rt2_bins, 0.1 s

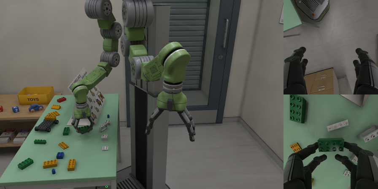R 265 -98 778, 0 0 -100, -99 14 0, 58, tips 18 -36 147, 18 38 147, -18 19 144, -18 -19 144. L 178 555 1081, 0 0 -100, -65 76 0, 126, tips 18 74 147, 18 -74 147, -18 -74 147, -18 74 147. Base. Camera 629 1067 1507, -50 -77 -40, -84 55 0

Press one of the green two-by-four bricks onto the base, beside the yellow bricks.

0 128 128 128 128 128 128 166 128 128 128 128 128 128 128 128 128 128 128 128 128 128 128 128 128 128 0 128 128 128 128 128 128 128 128 128 128 128 128 128 128 128
